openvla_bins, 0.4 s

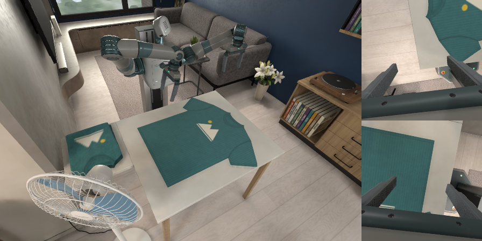R -87 -172 1192, -25 77 59, -50 -62 60, 128. L 368 -385 1366, -4 72 70, -88 31 -36, 128. Base. Camera 968, 3 -72 -70

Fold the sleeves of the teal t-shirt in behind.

118 146 131 130 131 125 233 125 147 134 127 147 147 233 128 128 128
